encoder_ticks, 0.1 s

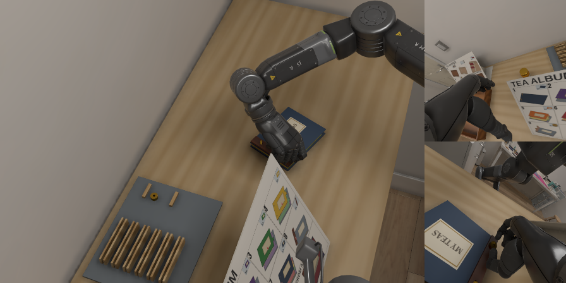R joints 92 65 -103 79 -57 95 55, 396 -401 31, 1 0 -100, -72 70 0, 10, tips 18 29 106, 18 65 108, 7 43 70, -10 40 61, -22 40 55. L joints 91 27 -45 86 50 -106 38, 588 171 318, 0 0 -100, -100 0 0, 96, tips 15 12 123, 21 -106 124, 4 -106 125, -13 -107 122, -28 -104 102. Torso joints 243. Base. Camera 649 405 1116, -6 -63 -78, -99 13 -2
3096,2789,875,2945,1395,3128,2668,10,18,29,106,18,65,108,7,43,70,-10,40,61,-22,40,55,3078,2352,1539,3025,2622,837,2485,96,15,12,123,21,-106,124,4,-106,125,-13,-107,122,-28,-104,102,243,0,0,2048

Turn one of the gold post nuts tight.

3101,2725,867,2953,1288,3237,2454,11,18,29,106,18,65,108,7,43,74,-10,39,64,-21,39,58,3078,2352,1540,3025,2623,837,2485,96,15,12,123,21,-106,124,4,-106,125,-13,-107,122,-28,-104,102,243,0,0,2048
